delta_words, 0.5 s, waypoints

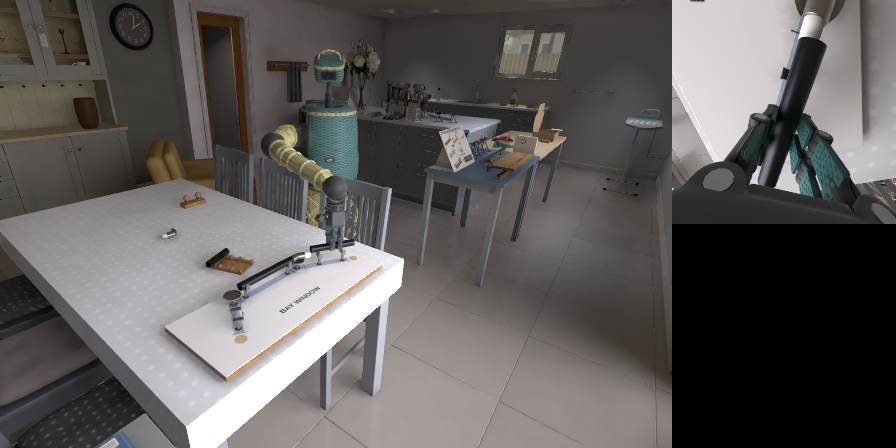R 7 648 1275, 1 100 0, -37 0 93, 27. Base. Camera 1483, 1 40 91, 100 -2 0

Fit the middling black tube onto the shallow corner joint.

R down 21 near 5 tipaway 0 close 27 B500500500
